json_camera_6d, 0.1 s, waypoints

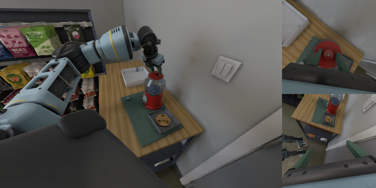R 289 143 73, -15 20 97, 66 -71 25, 110. L 92 -135 564, 33 48 81, 70 46 -55, 45. Base. Head 39 40. Camera 1371, 0 -77 -64
{"right": {"position": [0.289, 0.143, 0.073], "rotation": [-0.735, -0.677, 0.028, 0.661, -0.708, 0.249], "gripper": 0.110}, "left": {"position": [0.092, -0.135, 0.564], "rotation": [0.639, -0.747, 0.183, 0.697, 0.460, -0.550], "gripper": 0.045}, "base": [0.000, 0.000, 0.000], "head": [0.682, 0.697]}

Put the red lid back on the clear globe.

{"right": {"position": [0.289, 0.142, 0.073], "rotation": [-0.731, -0.682, 0.030, 0.664, -0.700, 0.263], "gripper": 0.110}, "left": {"position": [0.092, -0.135, 0.564], "rotation": [0.633, -0.751, 0.191, 0.704, 0.455, -0.545], "gripper": 0.051}, "base": [0.000, 0.000, 0.000], "head": [0.680, 0.697]}
